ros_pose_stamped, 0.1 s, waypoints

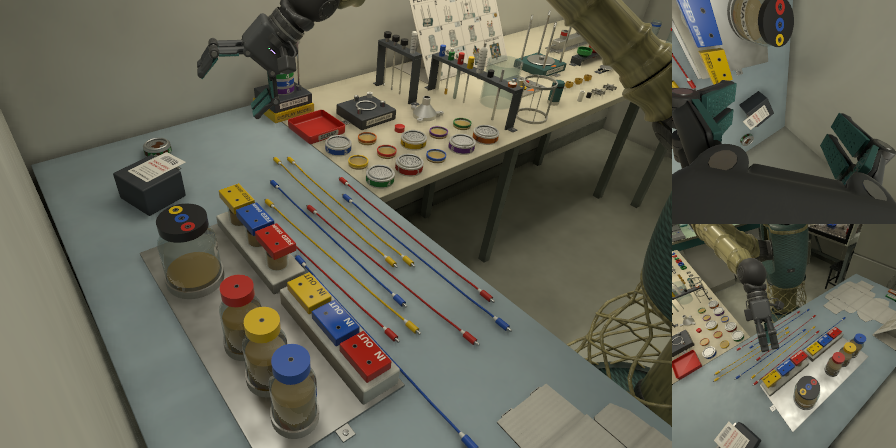R 1018 -263 346, 71 4 -71, 70 10 71, 112. Camera 929 621 737, -10 -77 -63, -99 12 1
pose: {position: {x: 1.0177, y: -0.2631, z: 0.3461}, orientation: {x: 0.613, y: 0.691, z: 0.270, w: 0.271}}
gripper: {position: 0.1119}

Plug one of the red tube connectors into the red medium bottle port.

pose: {position: {x: 1.0029, y: -0.2810, z: 0.3356}, orientation: {x: 0.609, y: 0.731, z: 0.198, w: 0.234}}
